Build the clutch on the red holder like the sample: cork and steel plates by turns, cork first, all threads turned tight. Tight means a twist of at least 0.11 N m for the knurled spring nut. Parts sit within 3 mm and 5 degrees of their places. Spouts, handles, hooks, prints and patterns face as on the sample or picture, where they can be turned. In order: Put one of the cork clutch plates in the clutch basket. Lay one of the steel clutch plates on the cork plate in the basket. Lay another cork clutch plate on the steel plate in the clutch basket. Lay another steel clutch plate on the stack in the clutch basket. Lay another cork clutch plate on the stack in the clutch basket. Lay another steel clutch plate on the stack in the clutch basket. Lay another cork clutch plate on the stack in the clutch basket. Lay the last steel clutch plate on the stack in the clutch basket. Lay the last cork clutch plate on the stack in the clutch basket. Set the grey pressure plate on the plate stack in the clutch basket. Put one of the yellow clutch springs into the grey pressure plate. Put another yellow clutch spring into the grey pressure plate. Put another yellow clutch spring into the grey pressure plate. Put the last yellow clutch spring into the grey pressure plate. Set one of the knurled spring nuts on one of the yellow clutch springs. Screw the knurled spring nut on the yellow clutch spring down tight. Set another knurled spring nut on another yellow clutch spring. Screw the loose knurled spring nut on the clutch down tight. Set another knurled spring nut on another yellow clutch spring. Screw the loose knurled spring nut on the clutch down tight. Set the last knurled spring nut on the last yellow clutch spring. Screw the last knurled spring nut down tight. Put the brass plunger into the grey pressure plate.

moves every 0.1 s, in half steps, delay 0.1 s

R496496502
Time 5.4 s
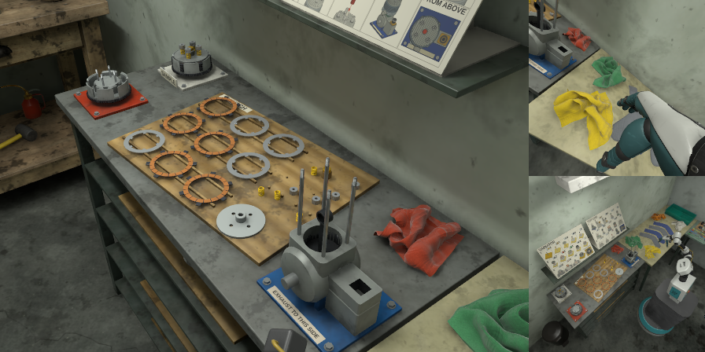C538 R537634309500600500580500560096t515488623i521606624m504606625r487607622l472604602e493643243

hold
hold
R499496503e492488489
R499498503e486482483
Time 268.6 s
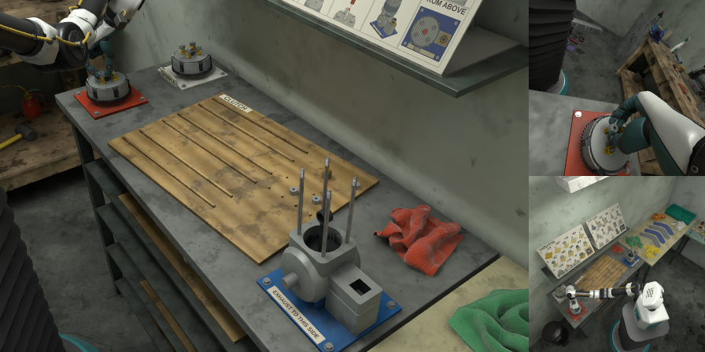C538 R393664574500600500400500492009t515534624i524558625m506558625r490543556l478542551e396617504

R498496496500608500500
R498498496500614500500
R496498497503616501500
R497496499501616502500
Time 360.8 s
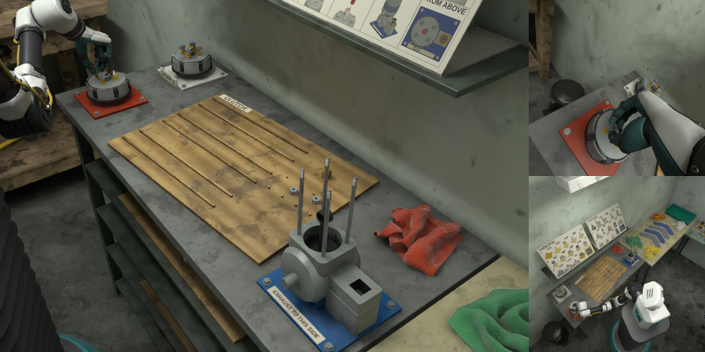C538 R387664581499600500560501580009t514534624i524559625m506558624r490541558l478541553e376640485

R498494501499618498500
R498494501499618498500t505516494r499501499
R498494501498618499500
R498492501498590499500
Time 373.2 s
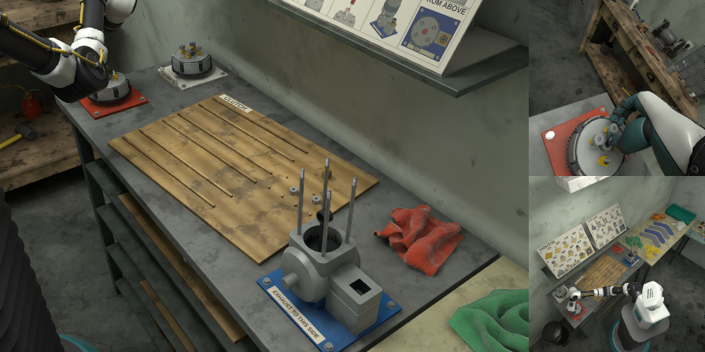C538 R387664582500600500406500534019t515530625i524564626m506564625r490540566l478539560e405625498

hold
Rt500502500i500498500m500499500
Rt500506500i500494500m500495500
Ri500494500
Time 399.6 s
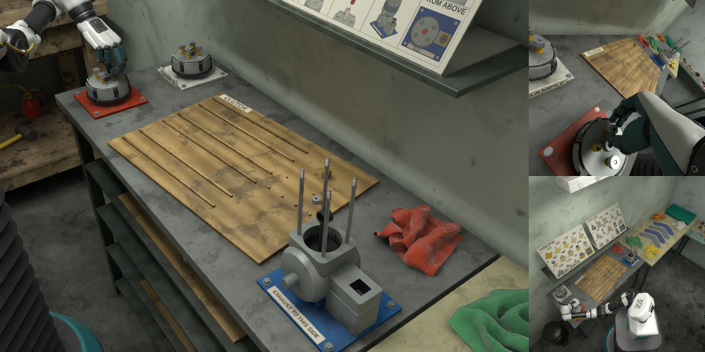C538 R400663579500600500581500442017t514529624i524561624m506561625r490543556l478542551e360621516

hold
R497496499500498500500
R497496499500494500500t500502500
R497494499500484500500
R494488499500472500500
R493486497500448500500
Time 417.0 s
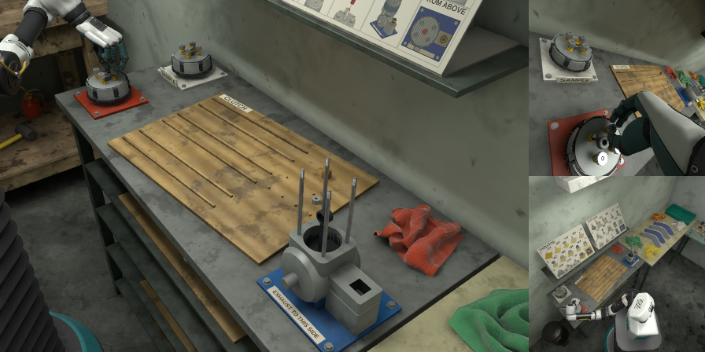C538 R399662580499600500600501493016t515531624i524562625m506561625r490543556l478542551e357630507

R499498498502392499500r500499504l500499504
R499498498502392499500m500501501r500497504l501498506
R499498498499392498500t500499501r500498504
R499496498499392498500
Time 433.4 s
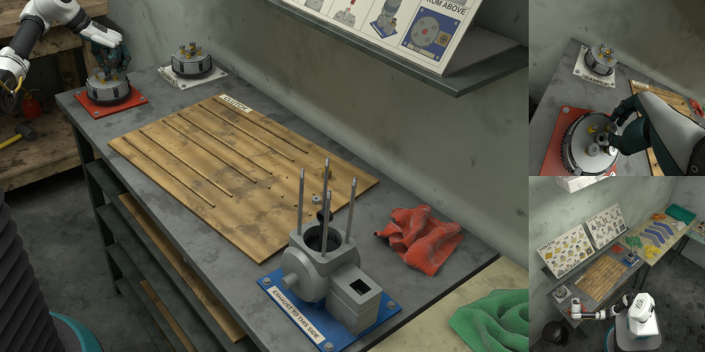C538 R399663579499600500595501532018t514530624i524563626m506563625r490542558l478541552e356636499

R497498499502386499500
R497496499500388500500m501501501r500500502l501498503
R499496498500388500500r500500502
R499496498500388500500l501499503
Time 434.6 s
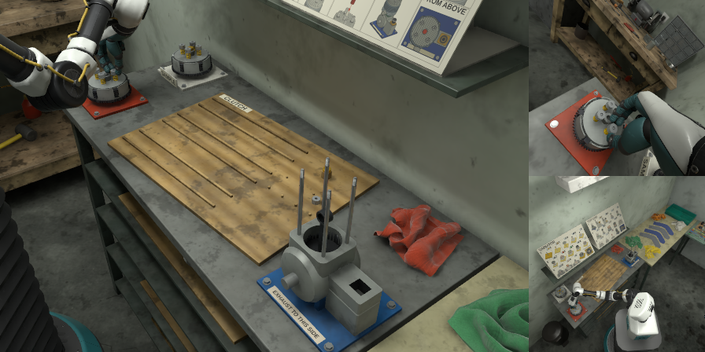C538 R400664580500600500419500559019t515529625i524564626m507564626r490540566l479539559e395631494

hold
hold
R499498498498500501500
Rm499500500
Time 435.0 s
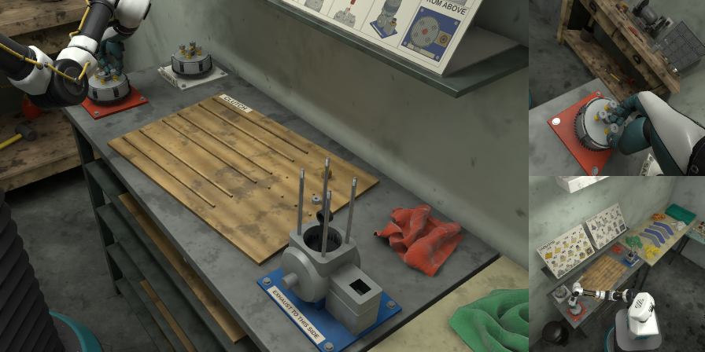C538 R399664579500600501418500557019t515529625i524564626m507564626r490540566l479539559e395630495

Rt500506500i500494500m500494500
hold
Rt500506500i500494500m500494500
Rt500500499i500493499m500499499
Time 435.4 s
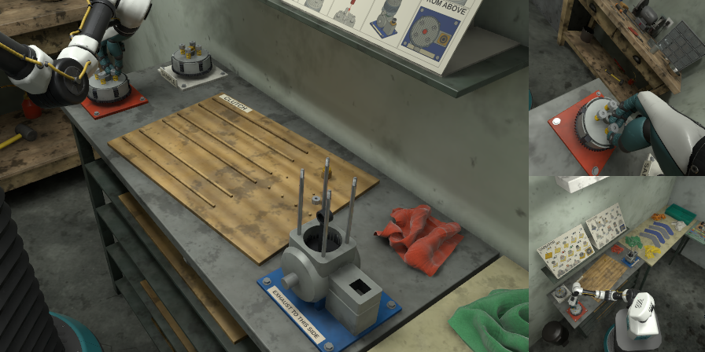C538 R400665579500600500418500557012t515533625i524559626m507560626r490540566l479539559e395630495

Rt501510497i499495498m499495497
Rt502521492i498491496m499490495r500500497l500500498
Rt503527489i497489495m499488494
Rt502522492i498491496m500491496r500500497l501500497
Rr500500497
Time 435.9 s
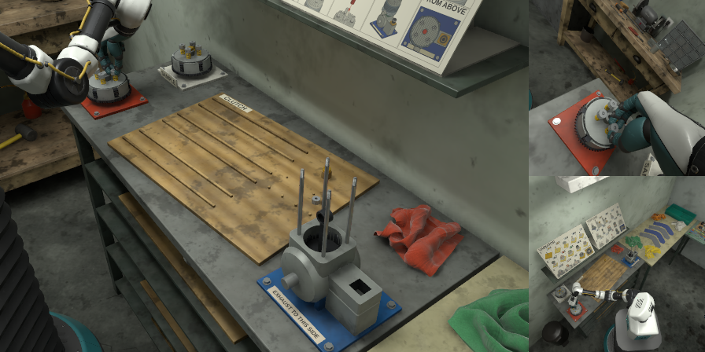C538 R400665579500600500418500557008t515534624i524557625m506558625r490540564l479539558e395630495

Ri498490496l501501498
Rt502522492r500500497l500500498
Rr500500497l500500498
R496496498500516500500t502523491m499490496l500500498
R496496498500554500500i497489496r500501497l500501498
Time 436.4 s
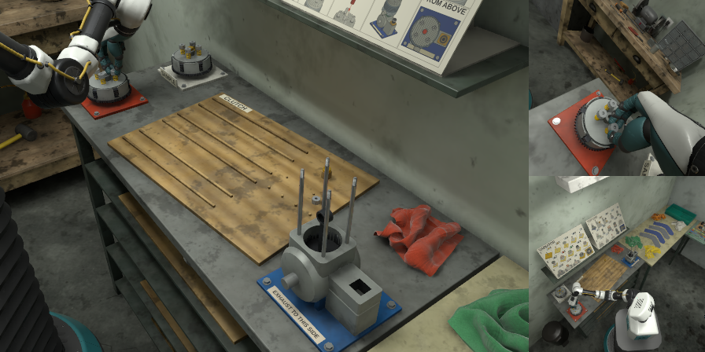C538 R400665579500600500418500557008t515534624i524557625m506558625r490540560l479539554e395630495

R497496499500588500500t503526490i497488496m499489495l500501498
R497496499500602500500t504528488i497487495m499488494
R497496499502606499500r500501499l500501499
R498496501501606497500m500487494l500501499
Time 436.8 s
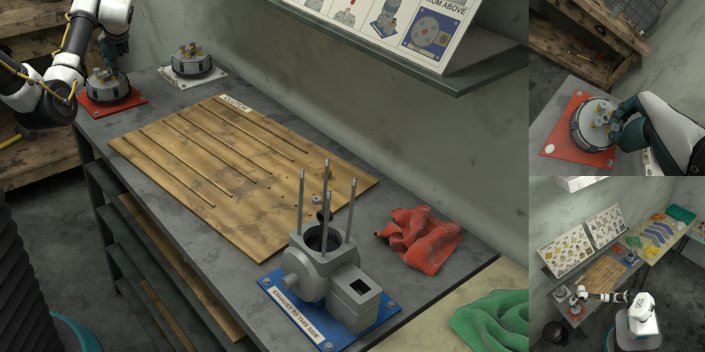C538 R399665579499600500465500594007t513535624i523557625m505558625r490541557l478540552e390637486

R498496501499596498500r500501499
R498496501499576498500
R500496500499558498500
R500496500499550498500t510528488m498485492r499502499
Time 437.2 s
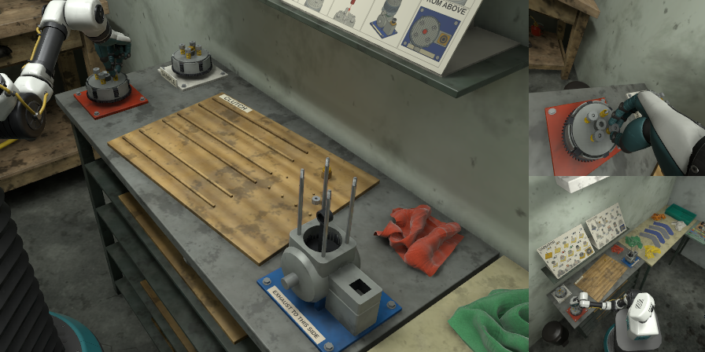C538 R399665579499600500526500597007t510535624i524555625m507559626r490542556l478541551e374642484

R502496499499548498500
R502496499499548498500
R502496499499548498500
R502496499500546500500t512528488
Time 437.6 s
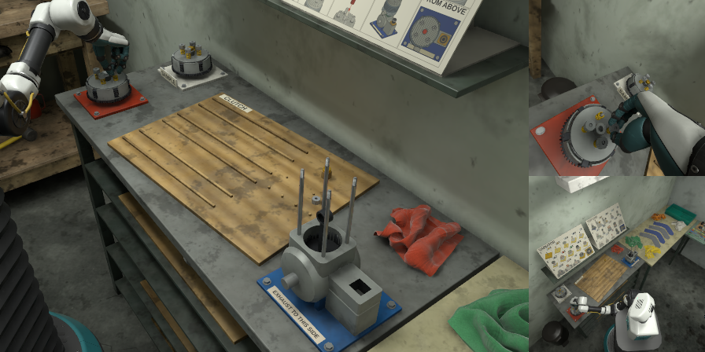C538 R399665580499600500556500583007t510535624i524555625m505558625r490543556l478541551e365642487

R501496497500548500500
R501496497499548498500
R501496497499540498500t514528488
R501496497499524498500
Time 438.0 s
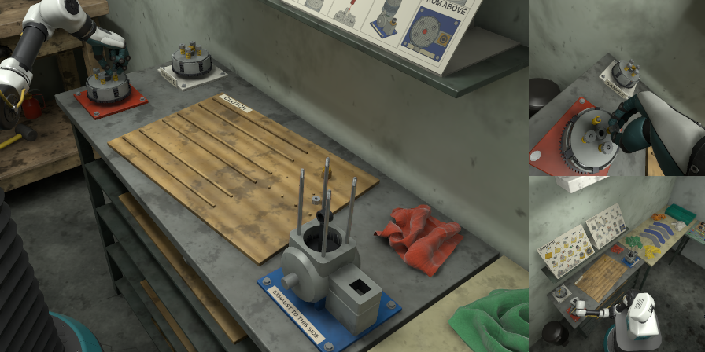C538 R399665580500600501581500558006t509535624i524554625m505559625r489543556l478541551e358640491

hold
Rt516528488
hold
Rt511518494i498494497m501491496
Rt502503499i500499499m500498499
Rt500498500i500502500m500502500
Rt500496500i500504500m499503500
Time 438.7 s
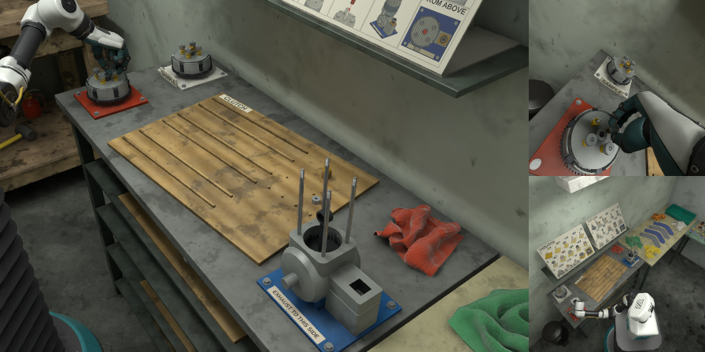C538 R399665580500600501584500555008t508534624i524555624m505560626r489543556l478541551e358640492

Rt502495500i500507500m500505499r500499501l500499501
R499496496t505496501i500507501m501504500r500499502l501498503
Rt506498501i500506501m501501500r500498506l501498506
Ri500503501r500499504l500500504
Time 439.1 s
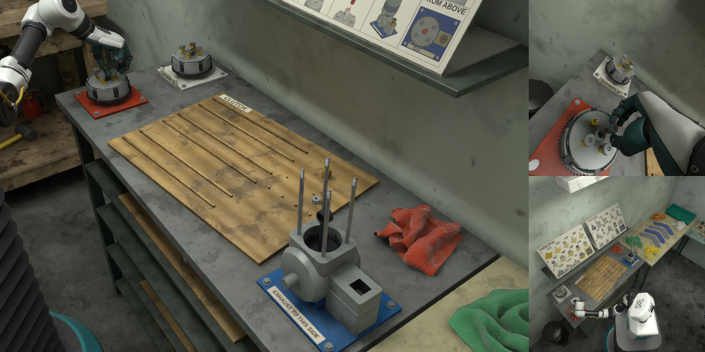C538 R400664579500600500584500554018t510530624i524561625m505564625r490542557l478540552e358640492

Rt503500500m501499500r500499507l500500503
Rt503500500l500500502
Ri500499500r500499503
Rr500500502l501500502
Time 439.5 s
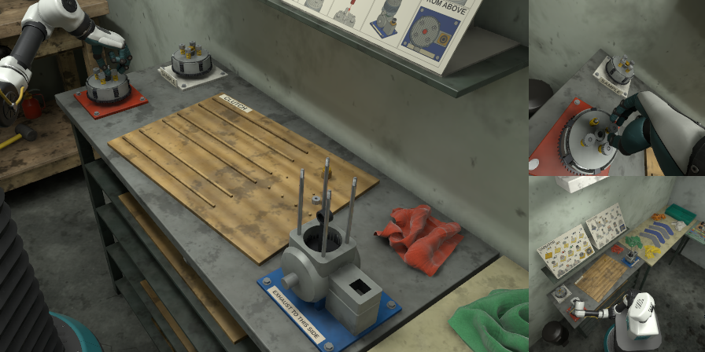C538 R400664579500600500584500554019t514530624i524564626m506564625r490541564l478540557e358640492

R497492499t502499500
R497482499r500500501
R497472499l500500501
R498470497t499500500
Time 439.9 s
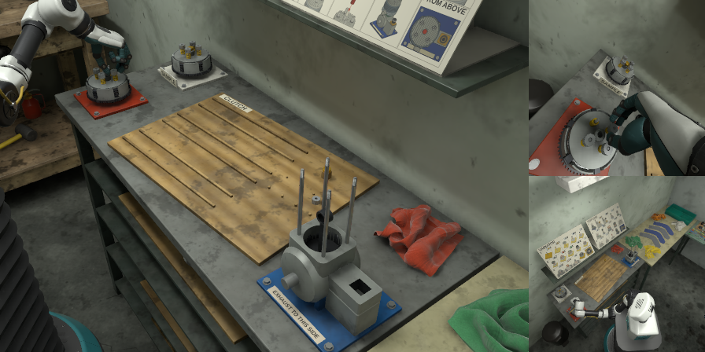C538 R399663580500600500584500555019t516530624i524563626m506564625r490541566l479540559e358639493

R498474497
hold
hold
hold
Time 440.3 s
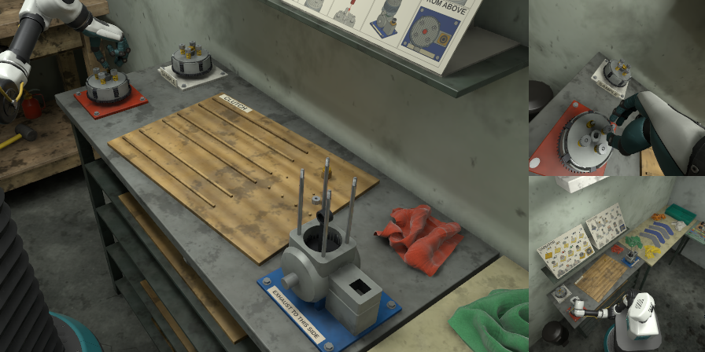C538 R399659579500600500584500555019t515530624i524563626m506564625r490540566l478539559e358639494

B500499498
R499496498 B500496489
B501490475
B501484459
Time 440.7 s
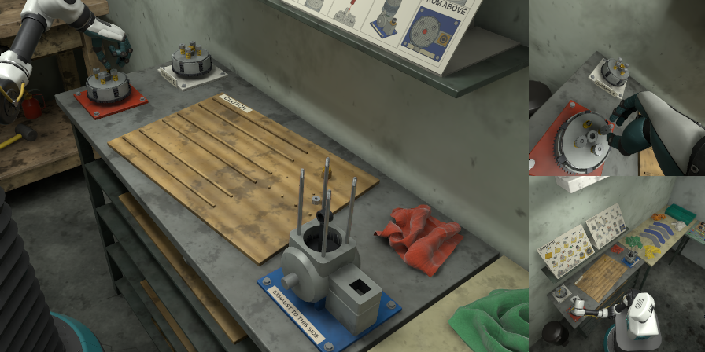C538 R402659578500600500585500553019t515530624i524563626m506564625r490540566l478539559e359639493

B501479446
B501475436
B501472429
B501470423
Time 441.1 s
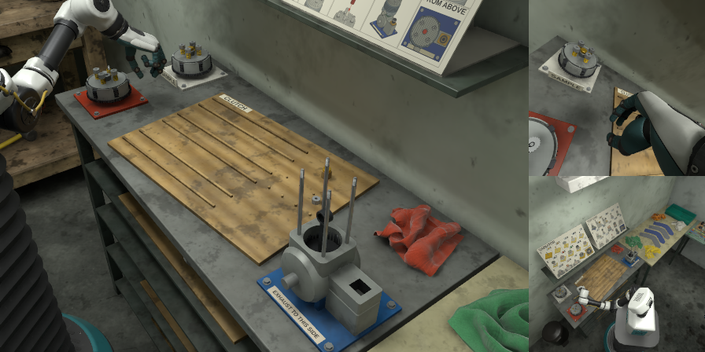C538 R430659562500600500592500539019t515530624i524563626m506564625r490540566l478539559e372639486

B501470424
B501471426
B501474433
B501478441
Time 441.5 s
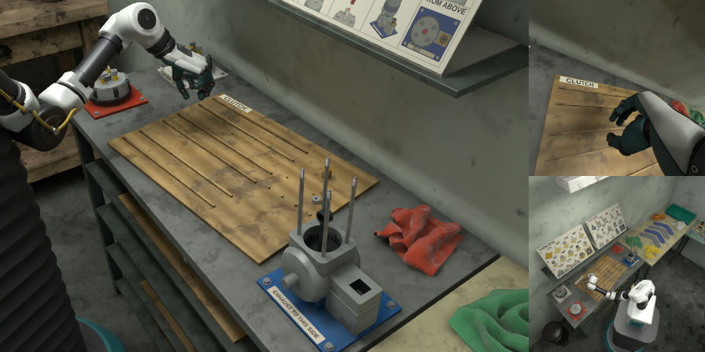C538 R465659529500600500599500516019t515530624i524563626m506564625r490540566l478539559e392639468

B501482453
B501487467
B500493483
hold
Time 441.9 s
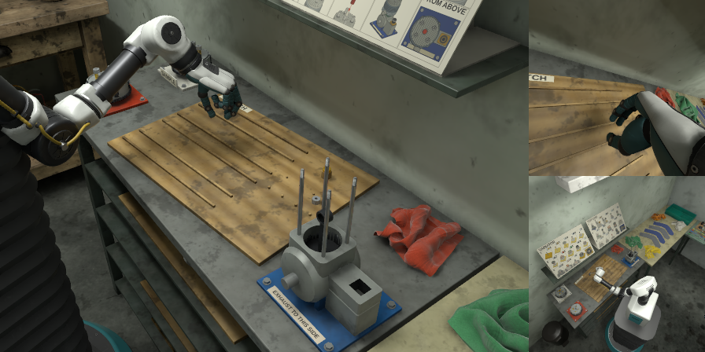C538 R477659514500600500600500506019t515530624i524563626m506564625r490540566l478539559e398639461

hold
hold
hold
hold
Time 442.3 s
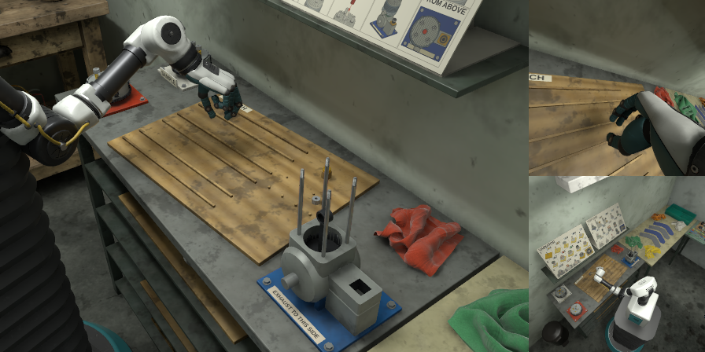C538 R477659514500600500600500505019t515530624i524563626m506564625r490540566l478539559e398639460

R517498482500494500500t500497500i500504500m500504500
R536496466500486500500
R556496447500476500500t500497500m500503500
R569496433500472500500
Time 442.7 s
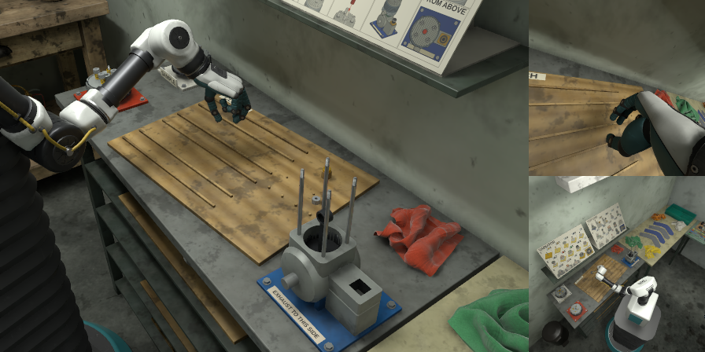C538 R482659509500600500599500512025t515527624i524567626m506567625r490540566l478539559e402639457

R577496426500470500500
R580496425501468498500
R579498427501468498500
R579502427502468501500
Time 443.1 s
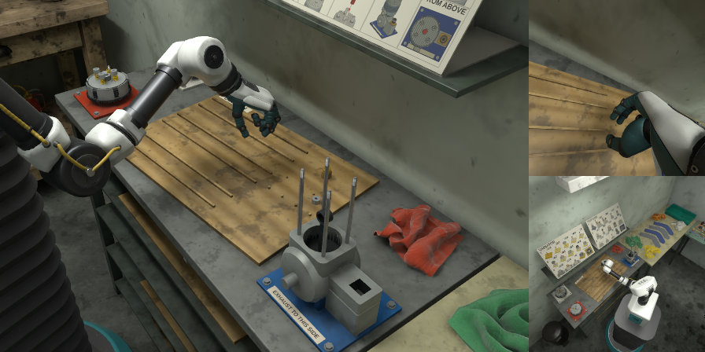C538 R499659494500600500594500534026t515526624i524567626m506567625r490540566l478539559e419639437

R577516430502470501500
R574530431500470500500
R572538432501472498500
R570540436501474498500
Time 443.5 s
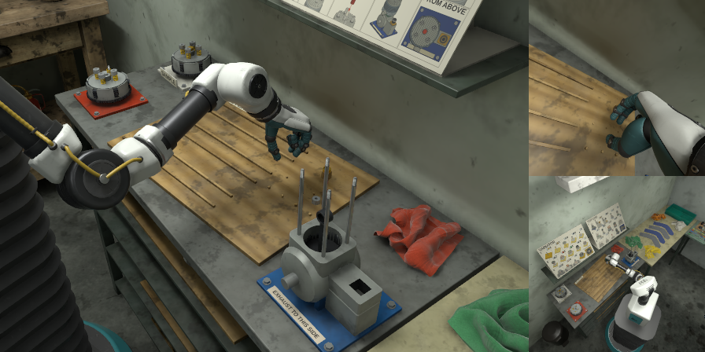C538 R515664479500600500584501554026t515526624i524567626m506567625r490540566l478539559e433631417

R560538442500476500500
R550530455500480500500
R535520468501486498500
R521510479501492498500
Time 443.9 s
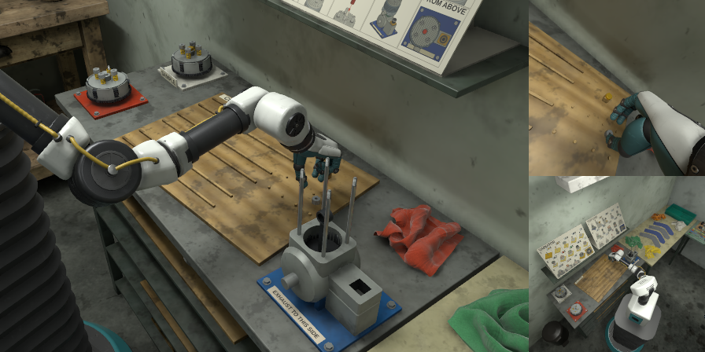C538 R529672468500600500574500567026t515526624i524567626m506567625r490540566l478539559e441623412

R507504490501496498500
hold
hold
R497496501500500500500
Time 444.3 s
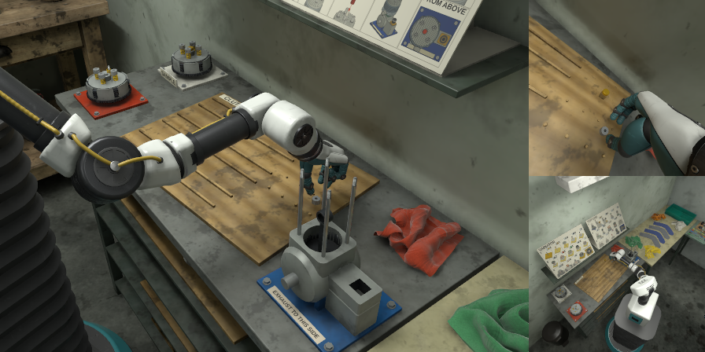C538 R530673466500600500573500569026t515526624i524567626m506567625r490540566l478539559e442622412

R497496501
R497498501
R496512503
R495526502
R495532502
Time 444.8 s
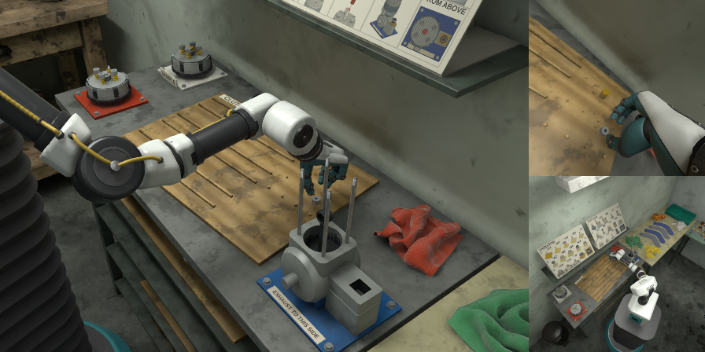C538 R530674466500600500573500569026t515526624i524567626m506567625r490540566l478539559e442622412

R496530500
R497520501
R497512501
R497504501
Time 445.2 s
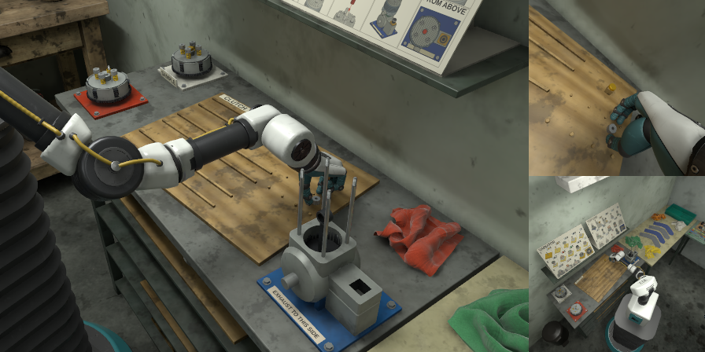C538 R530681467500600500573500569026t515526624i524567626m506567625r490540566l478539559e441624415

hold
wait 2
R498496499
Rt500505500i500494500m500495500
hold
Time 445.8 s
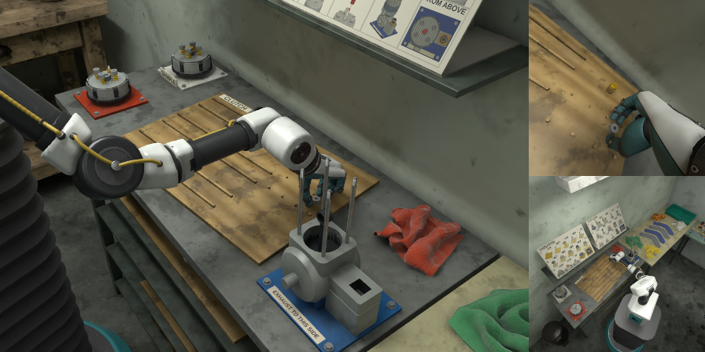C538 R530682467500600500573500569026t515526624i524567626m506567625r490540566l478539559e440624416

Rt500505500i500494500m500495500
Rt500504500i500494500m500495500
Rt500503500i500494500m500495500
Rt500504500m500495500
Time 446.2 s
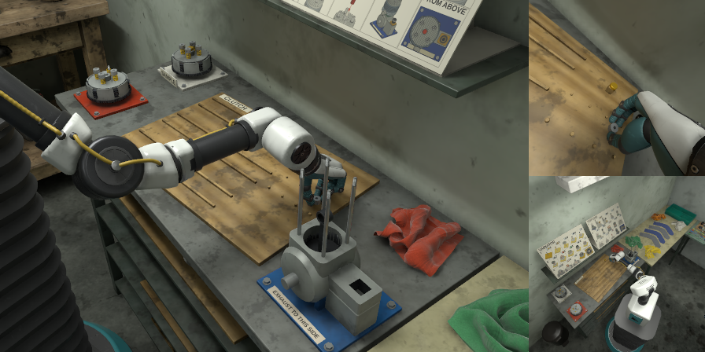C538 R530682467500600500573500569013t515532624i524560626m507560626r490540566l478539559e440624416

Rt500501499i499498499m500499499
Rt500506498i499497498m500498498r500500499l501500499
Rt501511497i498496498m499497498r500500497l501500497
Rt501512496i499495498m499496498
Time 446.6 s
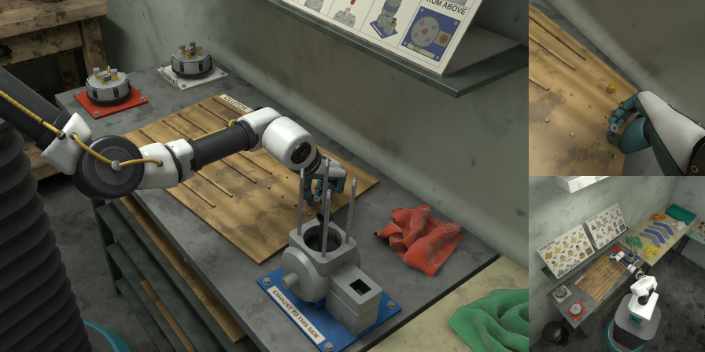C538 R530682467500600500573500569011t515532624i524558625m507559625r490540566l479539559e440624416

Rt501511497r500500497
Ri499494498m500495498r500500497l501501498
Rl501501498
Rr500500497l500500498
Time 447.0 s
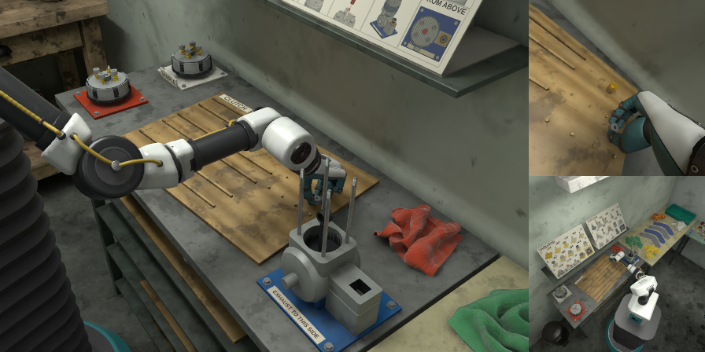C538 R530682467500600500573500569009t516534624i524558625m506559625r490540562l479540556e440624416

Rt500509497r500500497l500500498
R496480500500498500500
R496452500r500501497l500501498
R489434508500490500500
